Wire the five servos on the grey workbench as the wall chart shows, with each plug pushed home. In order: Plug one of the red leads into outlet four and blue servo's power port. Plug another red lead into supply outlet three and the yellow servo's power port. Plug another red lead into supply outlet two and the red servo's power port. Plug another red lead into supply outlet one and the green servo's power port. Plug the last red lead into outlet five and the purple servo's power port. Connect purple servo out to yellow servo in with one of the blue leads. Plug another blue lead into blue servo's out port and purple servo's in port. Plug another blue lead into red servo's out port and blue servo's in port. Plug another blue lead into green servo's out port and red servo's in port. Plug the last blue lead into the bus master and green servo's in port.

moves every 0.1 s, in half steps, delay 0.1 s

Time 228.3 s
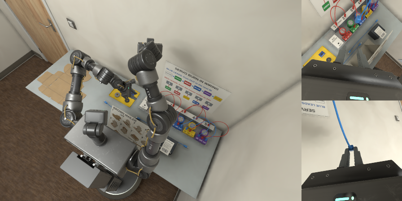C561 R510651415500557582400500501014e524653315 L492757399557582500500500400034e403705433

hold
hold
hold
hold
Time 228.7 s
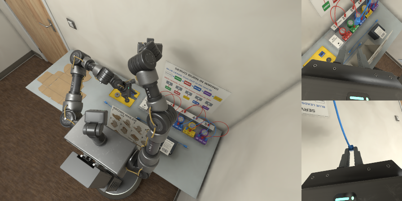C561 R510651415500557582400500501014e524653315 L492757399557582500500500400034e403705433

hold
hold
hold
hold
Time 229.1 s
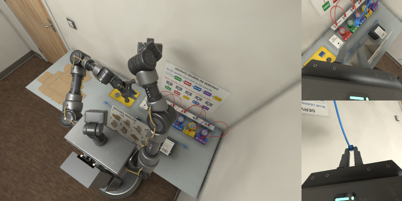C561 R510651415500557582400500501014e524653315 L492757399557582500500500400034e403705433

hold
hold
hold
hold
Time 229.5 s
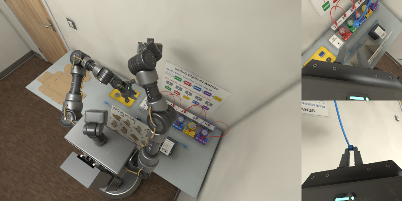C561 R510651415500557582400500501014e524653315 L492757399557582500500500400034e403705433

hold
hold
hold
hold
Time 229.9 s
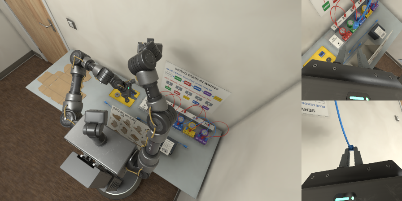C561 R510651415500557582400500501014e524653315 L492757399557582500500500400034e403705433

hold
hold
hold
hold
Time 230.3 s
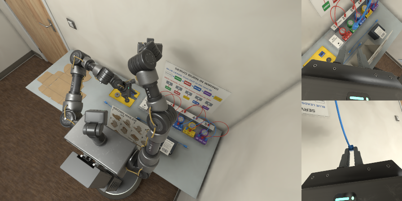C561 R510651415500557582400500501014e524653315 L492757399557582500500500400034e403705433

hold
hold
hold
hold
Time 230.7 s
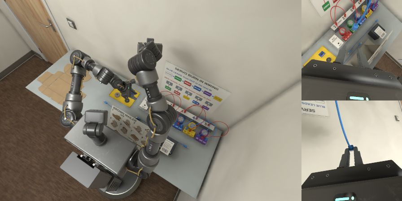C561 R510651415500557582400500501014e524653315 L492757399557582500500500400034e403705433

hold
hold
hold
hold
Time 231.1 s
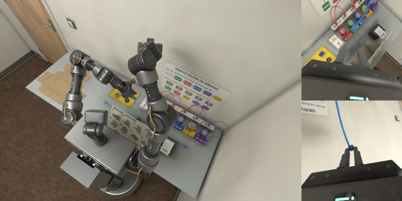C561 R510651415500557582400500501014e524653315 L492757399557582500500500400034e403705433

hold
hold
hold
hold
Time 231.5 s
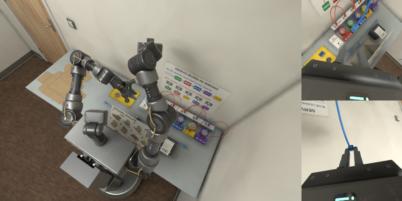C561 R510651415500557582400500501014e524653315 L492757399557582500500500400034e403705433

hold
L511502500503498499500
L524506499508494497500
L546510497513488494500e555468479
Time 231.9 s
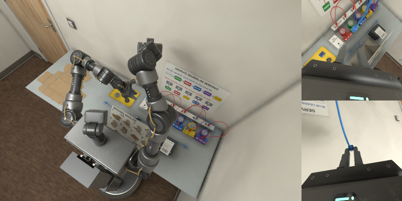C561 R510651415500557582400500501014e524653315 L494757399558581502501502400034e406705433

L565514497517482494500e579458468
L580516499517482494500e594464463
L582516500516486493500
L561512502510490495500
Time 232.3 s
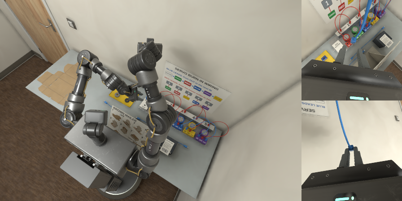C561 R511651415500557582400500501014e524653315 L508760399560578517512512401034e422699427

L537508504
L514504503501498498500
hold
hold
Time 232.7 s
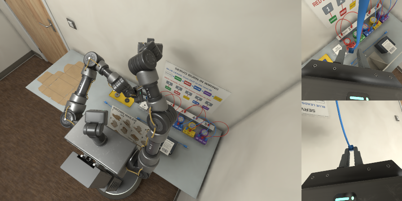C561 R510651416500557582400500501014e524653315 L513762399561577520514514402034e427699426

hold
hold
L502500501
hold
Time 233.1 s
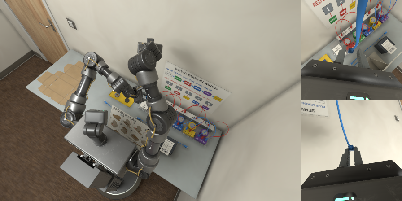C561 R510651415500557582400500501014e524653315 L513762399561577520514514402034e427699426

L500500500500500500466
hold
hold
hold
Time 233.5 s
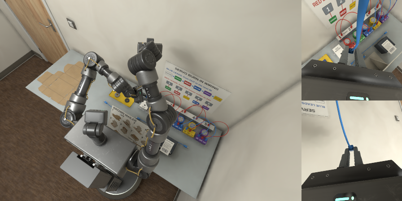C561 R510651415500557582400500501014e524653315 L513762399561577520514514402014e427699426

hold
hold
R501510496499504504500
R508526490498510512500e531500486
R522556481496524526500e565506476 L504504500499504502500
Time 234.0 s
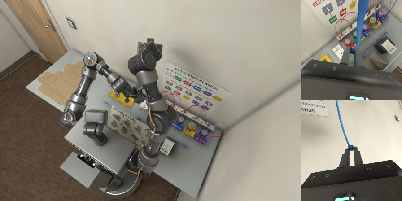C561 R510652415501558582400498502014e526653314 L513762399561577520514514402014e427699426

R538590470495538545500e596514469 L513514501499514504500
R548618461495550558500e613526469 L526536499495528507500
R551634458494556564500e608532471 L542560501491546512500
R551642458494560566500e596534475 L554586504489556513500
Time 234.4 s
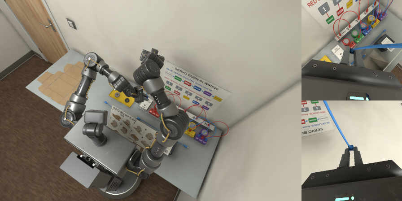C561 R517669409504560580409470528014e546657308 L516766399560579511502513401014e427707429

R549644457494562566500e586538482 L561604509487558510500
R549640457494564564500e573536479 L563618509488554504500
R549640452497566563500e564538484 L565626508489548502500
R550640453497566563500e561542492 L565628508491538501500
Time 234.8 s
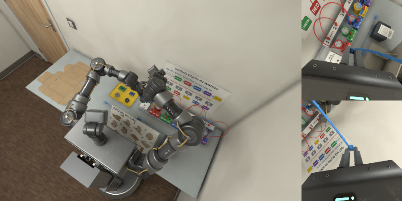C561 R527697401509566575448439560014e561665304 L527786401554583483465504406014e433727432

R552642456500568562500e563548499 L563628509494528500500
R555640459500570560500e550538494 L556630511496516499500
R556642462500572560500e545538496 L547632512
R554642461503572559500e545546505 L535622509
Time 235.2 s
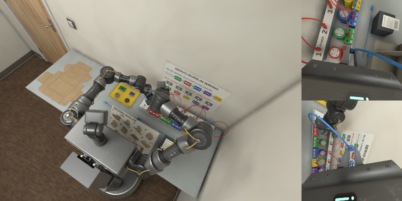C561 R537724393515570570506429570014e572673303 L539811403549582470449499414014e445744427

R556642462505572558500e548558514 L524604505
R557644464506574556500e548564521 L514578503
R560642467507574554500e546568524 L506550502
R559640469508574552500e544574526 L502524501
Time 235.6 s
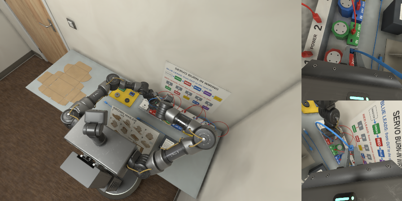C561 R548751386519575564562441551014e581685307 L543829404550582471449500414014e449754423

R559638469508576550500
R558638471509576549500
R558636471512576547500
R560638474513574544500
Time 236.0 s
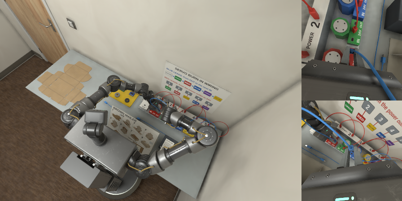C561 R560778381524579557594466508014e590702311 L543831404550582471450500414014e449755423

R558640478512572541500
R556642488510564534500
R553642501509552527500
R546640514507538520500
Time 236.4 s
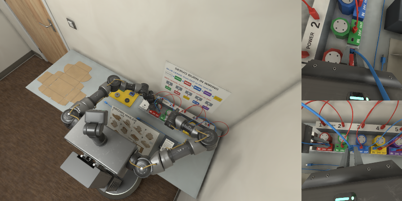C561 R571805378528581551593491463014e597724311 L543831404550582471450500414014e449754423

R536634523506524513500e511606498
R525606523504512506500 L500500500500502500500
R513570516504504501500
R505534510
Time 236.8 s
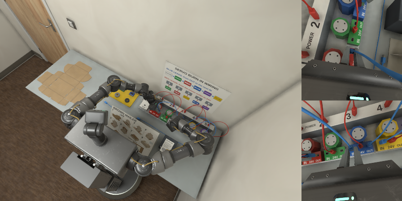C561 R578830381529582548586500449014e598741311 L543831404550582471449500414014e449755423

R500512504
hold
hold
hold
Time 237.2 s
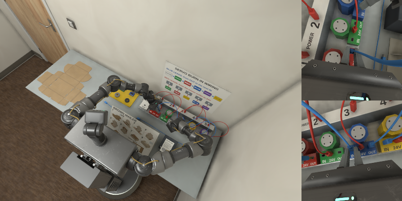C561 R578832382529582549586500449014e599742311 L543831404550582471449500414014e449755423

hold
hold
hold
R497498501
hold
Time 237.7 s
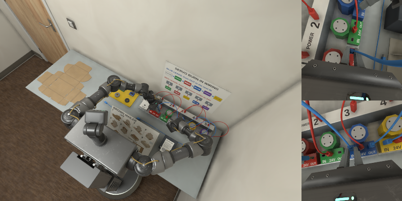C561 R578832382529582549586500449014e599742311 L543831404550582471449500414014e449755423

hold
hold
R500500500
R499502502503500499500 L500502500500498500500
R497506503 L500506500
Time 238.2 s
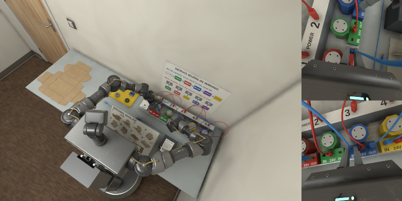C561 R578832382529582550586500449014e598742311 L543831404550582471449500414014e449755423

R497510501503500499500 L498510499
R499512502 L498512499
R500512500 L500514500
R500512500 L500512500
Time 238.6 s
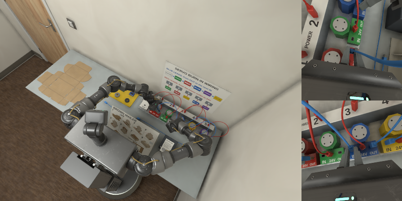C561 R577834383530581551586500449014e598744311 L543834404550582471450500414014e449756423

R498512499 L500514500
R500516500 L500518500
R500516500 L501518498
R500518500 L501518498
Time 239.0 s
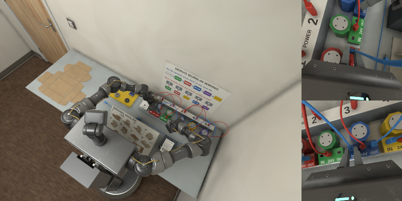C561 R577836382530581551586500449014e598746311 L543835404550582471450500414014e449757423

R500520500 L501520498
R500524500 L501524498
R499526502 L501526498
R499528502 L501528498
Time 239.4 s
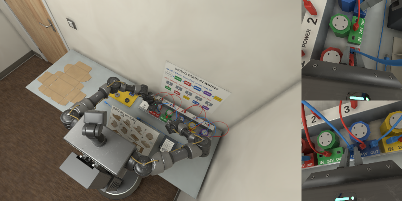C561 R577837382531580552586500449014e598748310 L543837404551581471450501414014e449759422

L501522498
hold
R499518502e498500506 L501518498
R499514502e500494506 L501514498
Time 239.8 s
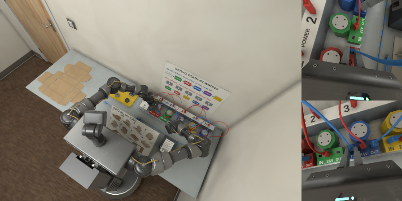C561 R577837382532579552586500449014e598748310 L543837404551581472450501414014e449759422

R499508502 L501510498
R499504502 L501506498
R499500502 L501500498
R499496502 L501496498
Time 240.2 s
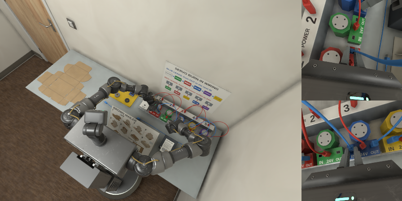C561 R577837382530581551586500449014e598747311 L543837404550582471450500414014e449758422

hold
hold
hold
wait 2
R498498499500500500500
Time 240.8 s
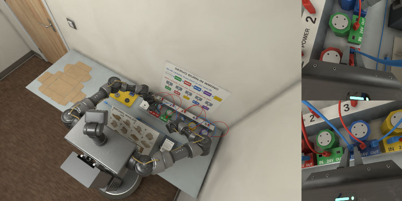C561 R577837382530581550586500449014e598746311 L543837404549582471450500414014e450758422

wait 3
R498498499500500500510 L501496498499500497510
R498498499500500500507 L501496498499500497507
hold
hold
R499498497 L497498501
